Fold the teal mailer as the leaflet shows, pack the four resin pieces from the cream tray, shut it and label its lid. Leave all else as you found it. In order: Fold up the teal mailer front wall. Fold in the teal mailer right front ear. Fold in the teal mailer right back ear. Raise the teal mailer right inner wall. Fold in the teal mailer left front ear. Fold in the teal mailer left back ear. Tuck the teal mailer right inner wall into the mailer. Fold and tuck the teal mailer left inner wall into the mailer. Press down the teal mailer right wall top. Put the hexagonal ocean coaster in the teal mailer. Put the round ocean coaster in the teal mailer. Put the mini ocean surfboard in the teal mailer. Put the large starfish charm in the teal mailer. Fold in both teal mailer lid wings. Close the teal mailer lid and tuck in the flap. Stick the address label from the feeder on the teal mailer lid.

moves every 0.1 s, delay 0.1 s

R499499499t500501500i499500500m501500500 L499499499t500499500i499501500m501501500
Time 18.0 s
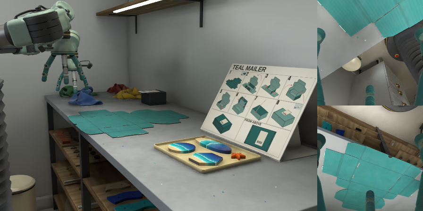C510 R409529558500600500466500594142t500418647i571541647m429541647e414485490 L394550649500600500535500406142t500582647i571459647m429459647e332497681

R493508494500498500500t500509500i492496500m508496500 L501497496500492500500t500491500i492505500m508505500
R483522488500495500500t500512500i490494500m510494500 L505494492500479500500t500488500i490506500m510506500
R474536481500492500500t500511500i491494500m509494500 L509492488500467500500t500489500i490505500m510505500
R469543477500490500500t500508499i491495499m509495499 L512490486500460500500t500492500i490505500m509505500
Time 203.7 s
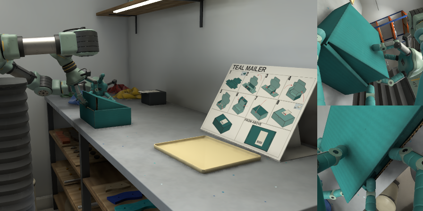C510 R418557615536592517418540459072t500452647i535522646m463522646e432496545 L429553642526503403515401501142t500582646i571459647m429460647e345549682

R495504493487500528500t500509499i495496499m506496499 L499498498
R498505497487500526500
R499506498490500520500t500508499i495497499m506496499
R499509499t500505499i499499500m502498500
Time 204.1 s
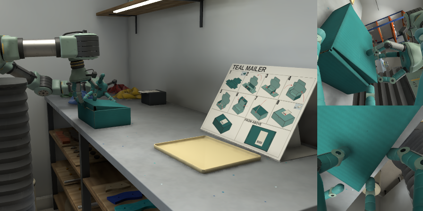C510 R416559613508600503411509455061t500458646i531518645m468519645e432499544 L429553642526503403515401501142t500582646i571459647m429460647e345549682

R498509499498500506500t500501500i502501501m499500501
Rt500495501i508505502m492504502
Rt500494501m491505502
Rt500493501m490507502
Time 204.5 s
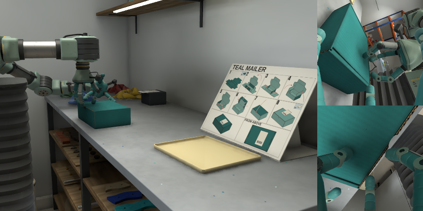C510 R415560613500600501411501455061t500460646i535520647m469517645e432501544 L429553642526503403515401501142t500582646i571459647m429460647e345549682

Ri502501500m489508502
R500499499500500500500t500494501m488509502
Rm487509502
Rm497502500
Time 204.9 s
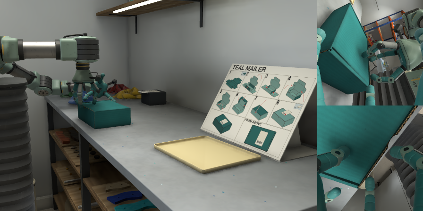C510 R415561613500600501411500455074t500455646i538522647m460523647e432501544 L429553642526503403515401501142t500582646i571459647m429460647e345549682

Rm503498500
hold
Rt500499501m504498500
R500501499t500500501 L499499499
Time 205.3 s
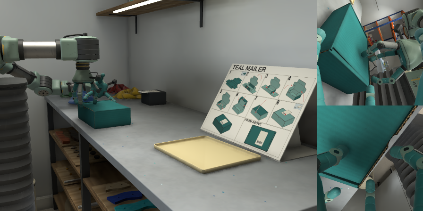C510 R415560613500600501411500455075t500453647i538522647m461523647e432501544 L429553642526503403515401501142t500582646i571459647m429460647e345549682

R500503499499500500500t500501500
R500504499
Rt500501500
Rt500501500
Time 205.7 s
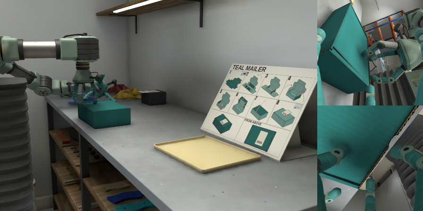C510 R415561613501600501411501455073t500455647i538522647m462523647e432501545 L429553642526503403515401501142t500582646i571459647m429460647e345549682

Rt500501500
Rt500501500
R499503498t500501500
Rt500501500
R499502498t500502500 L498498500
R499485498 L491497513
R499464497t500503501i498498500m502498500 L481494530t500497500i498502500m502501500
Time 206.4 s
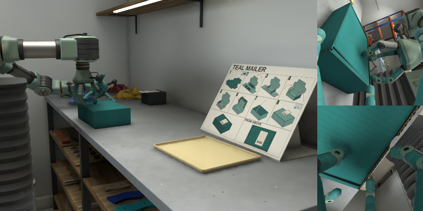C510 R415561613501600501411501455073t500455646i538522647m462523647e432501545 L429553643526503403515401501142t500582646i571459647m429460647e345549682

R502445491t500510500i490494500m509494500 L472479533501499499500t500489500i491506500m510505500
R505437481t500512500i489494500m510493500 L466462525503498498500t500488500i490506500m511506500
R509448464501499499500t500513500i489494500m511494500 L469451521510494491500t500490500i491505500m510505500
R513463448501499498500t500502499i498499499m502499499 L476451526519489483500t500493500i491505500m509505500
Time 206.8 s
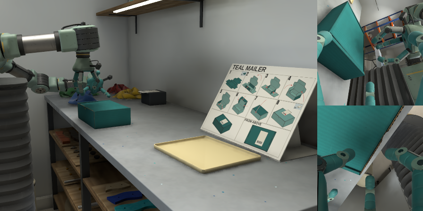C510 R417543609501600500411501455049t500468647i528516647m471516647e432488540 L420544653528506404512401498123t500569647i560465647m440466647e335546690

R515479436502499497500t500505499i493496498m507496498 L493466539526485476500t500495500i491505500m510506500
R516488432502499496500t500504500i496498500m505497500 L509483550530483473500t500495500i491505500m510506500
R515493430502499496500t500504499i496498499m504498499 L521498557531482472500t500494500i491505500m510506500
R515495430502499495500t500500501i500500501m500500501 L526505560532481471500t500493500i491505500m510506500
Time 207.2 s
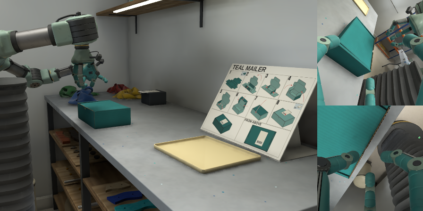C510 R422538588505600503411506454038t500473646i523514646m477513646e435485518 L421537668548523415488406468101t500562647i550471647m452472647e326539697

R514495430502499495500t500501500i498499500m502499500 L527508561532481471500t500492500i491505500m510506500
R514495430502499495500t500505499i494496498m507496498 L527509560532481471500t500492500i490506500m510506500
R514494430502499496500t500501500i499499500m501499500 L527509560532481471500t500492500i490506500m510506500
R514495429502499496500 L527509559531481472500t500492500i490506500m511506500
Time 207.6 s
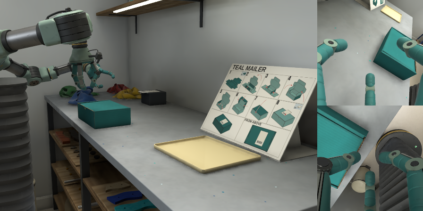C510 R427537569510599506412511453031t500475646i520512645m480512645e433484500 L429540686569529434472426438080t500554647i540477647m462478647e324538698

R515495429502499496500t500498501 L521508545524485479500t500491500i489506500m511506500
R514495431502499495500i502501501 Lt500489500i489506500m511506500
R511496447 L505501509506496495500t500488500i489507500m511506500
Lt500488500i489506500m505503500
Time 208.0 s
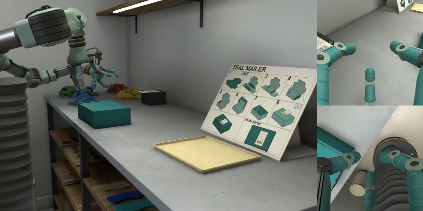C510 R432535547514599508413516453035t500474647i522513647m478512646e424486475 L436542700584526453469451418053t500542647i528484647m474485647e324540697

Lt500487499i494503499m505503499
R500499498 Lt500487499i496502499
Lt500498499i496503498m504503498
Lt500493497i487508494m513508494
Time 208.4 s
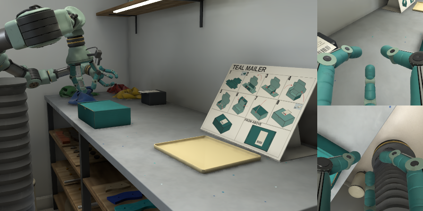C510 R433535542515598509414517452036t500474647i522513647m478513646e420487467 L436543700585526454470452418032t500526646i520488647m480489646e324541697

Lt500496500i500501500m500500501
Lt500498501m497498502
L498498499t500499502i506496503
Lt500497499i495503498m505503498 B504505500
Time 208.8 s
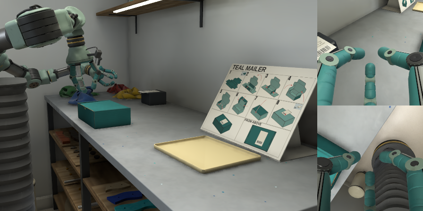C510 R433535542515598508414517452036t500474647i522513647m478513646e420487467 L436543700585526453470452418026t500523646i517490646m483490646e324541697

Lt500499500i501499500m499499500 B511516500
Li502499501 B521529499
Lt500501501 B529540499
B534547500
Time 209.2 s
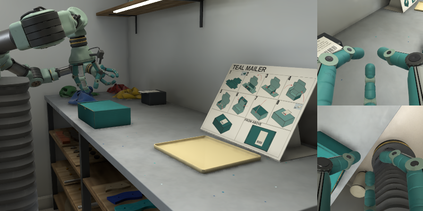C510 R435535552515598509414518453036t500474647i522513647m478513646e423487480 L439542711585526453470452418027t500522646i519490646m482489646e328541708

B535549500
B533546500
B528538499
B520527499
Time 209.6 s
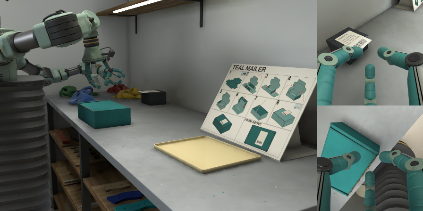C510 R440535577515599508414517453036t500474647i522513647m478513646e427487501 L444543736584526453470451418028t500522646i519489647m481489646e332541731

B510513500
hold
hold
hold
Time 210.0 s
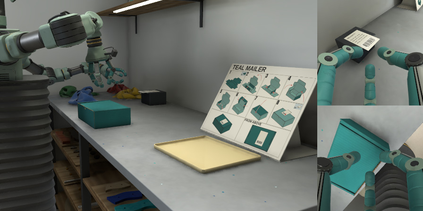C510 R441535579515598509414518453036t500474647i522513647m478513646e428487504 L445542738584526453469452418028t500522646i519489647m481489646e333541735

hold
hold
hold
hold
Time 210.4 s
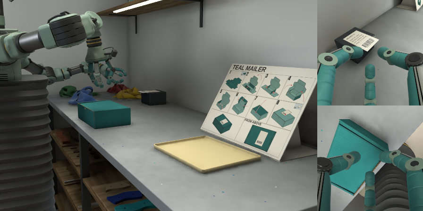C510 R442535580515599508414517453036t500474647i522513647m478513646e428487505 L445543739584526453470451418028t500522646i519489647m481489646e333541735

hold
hold
hold
hold
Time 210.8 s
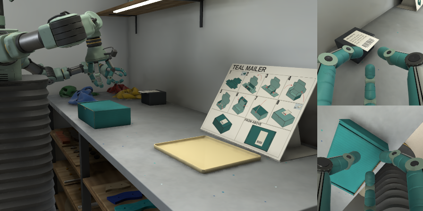C510 R441535580515598508414517453036t500474647i522513647m478513646e428487505 L445542738584526453469452418028t500522646i519489647m481489646e333541735

hold
hold
Le499492504
Le496485508
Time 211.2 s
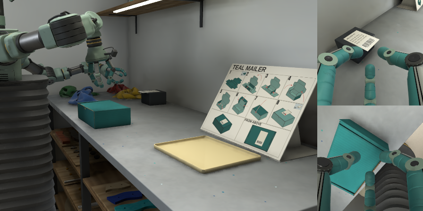C510 R441535580515598508414517453036t500474647i522513647m478513646e428487505 L445543738584526453470452418028t500522646i519489647m481489646e333541735

Le494481510
Le495480510
Le496480509
Le497480508
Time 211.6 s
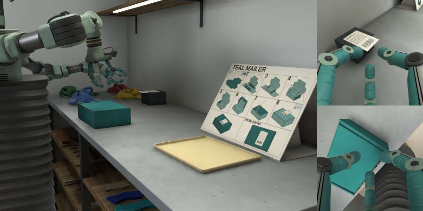C510 R441535580515598508414517453036t500474647i522513647m478513646e428487505 L445543738584526453469452418028t500522646i519489647m481489646e331536738

Le498481507
hold
hold
hold
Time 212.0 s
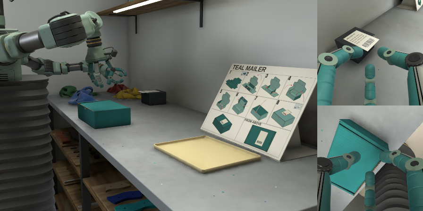C510 R441535580515598508414517453036t500474647i522513647m478513646e428487505 L445543738585526453470452418028t500522646i519489647m481489646e329530740

hold
hold
L512512493
L524526487
L536539481
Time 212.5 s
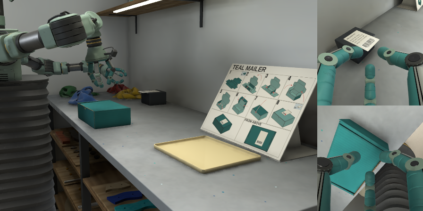C510 R441535580515598508414517453036t500474647i522513647m478513646e428487505 L448546737584526453469452418028t500522646i519489647m481489646e332531739

L541542480
L544539478
L543532476
L536521479
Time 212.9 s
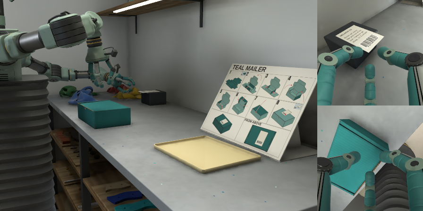C510 R441535580515598508414517453036t500474647i522513647m478513646e428487505 L462559731584526453469451418028t500522646i519489647m481489646e347537731

L527511483
L519503488
L515500490
L510499493500499500500
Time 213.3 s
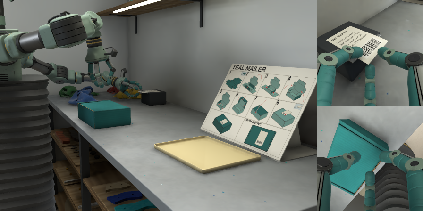C510 R441535580515598508414517453036t500474647i522513647m478513646e428487505 L470562726584526453469452418028t500522646i519489647m481489646e355538726

hold
hold
Lt500496500i496502500m503502500
Lt500495500i495502500
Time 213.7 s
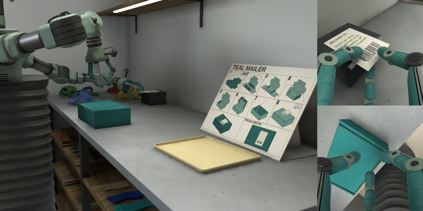C510 R441535580515598508414517453036t500474647i522513647m478513646e428487505 L472562725585526454470452418028t500522646i519489647m481489646e357538725

Lt500495500i495503500m504502500
Lt500495500i495503500m504502500
Lt500495500i495503500m504502500
L498498499t500495500i495503500m504502500
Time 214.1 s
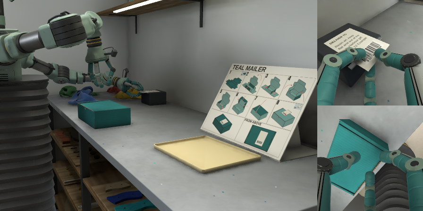C510 R441535580515598508414517453036t500474647i522513647m478513646e428487505 L472562725585526454470452418016t500516647i513492647m485491646e357538725

Lt500495500i495503500m504502500
Lt500495500i495503499m504503500
Lt500495500i495503499m504503500
Lt500495500i495503500m504503500
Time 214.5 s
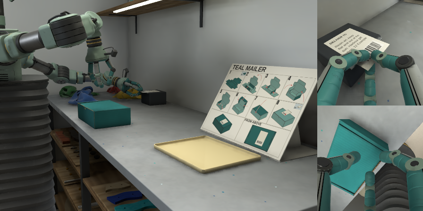C510 R441535580515598508414517453036t500474647i522513647m478513646e428487505 L472562725585526454470452418003t500509647i507496647m490494647e357538725

Lt500495500m505503500
Lt500498499m503502499
Lt500496497i494503496m506503496
Lt500493495i490505493m510505493
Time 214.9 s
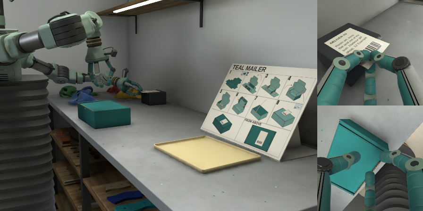C510 R441535580515598508414517453036t500474647i522513647m478513646e428487505 L471562725585526454470452418002t500508648i507496648m491495648e356538725

Lt500492495i489506492m511506493
Lt500493497i491505494m508505495
Lt500494497
hold
